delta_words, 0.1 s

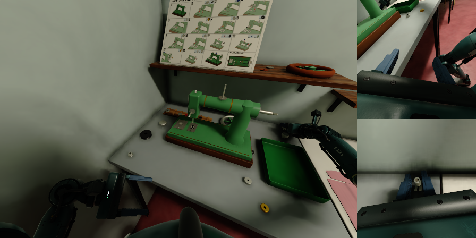R 613 430 527, 13 47 88, 99 0 -15, 23. L -104 420 163, 94 33 9, -8 47 -88, 76. Base. Head 4 36. Camera 1253, 0 59 81, 100 0 0

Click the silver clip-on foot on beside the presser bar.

R right 1 down 4 away 3 tipaway 0 B500500500
